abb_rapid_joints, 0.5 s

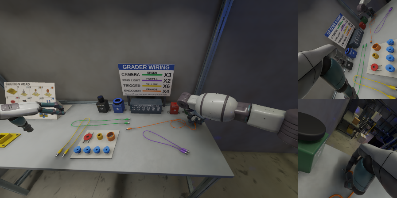R joints 96 43 -95 90 60 -109 148, 721 -332 894, 0 -2 -100, -17 -99 2, 0, tips 20 42 132, 28 69 136, 9 56 78. L joints 10 49 43 121 84 -82 -44, 516 537 1116, 38 6 -92, -66 71 -23, 119, tips 21 14 152, 30 -130 154, 6 -130 154. Torso joints 506. Base. Camera 186 3 1493, 82 3 -57, 4 -100 0
T_ROB_R: MoveAbsJ [96.0,42.9,-94.9,90.4,60.0,-108.6,148.0], vmax, fine, tool0;
T_ROB_R: g_MoveTo 0.0;
T_ROB_R: Set_thumb [19.9,42.1,132.3];
T_ROB_R: Set_index [27.7,68.6,135.6];
T_ROB_R: Set_middle [8.9,55.8,78.3];
T_ROB_L: MoveAbsJ [9.9,49.3,43.0,120.6,83.9,-82.5,-43.9], vmax, fine, tool0;
T_ROB_L: g_MoveTo 119.0;
T_ROB_L: Set_thumb [21.4,13.5,151.9];
T_ROB_L: Set_index [29.9,-129.6,153.6];
T_ROB_L: Set_middle [5.8,-130.1,154.5];
Set_torso [506.0];
Set_base [0.0,0.0,0.0];

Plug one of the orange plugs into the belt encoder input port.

T_ROB_R: MoveAbsJ [95.1,42.7,-94.9,89.9,59.4,-107.9,148.1], vmax, fine, tool0;
T_ROB_R: Set_thumb [22.4,46.3,131.1];
T_ROB_R: Set_index [28.6,63.5,132.6];
T_ROB_R: Set_middle [8.9,55.8,78.2];
T_ROB_L: Set_thumb [21.3,13.5,151.9];
T_ROB_L: Set_index [29.9,-129.5,153.6];
Set_base [0.1,0.1,0.0];
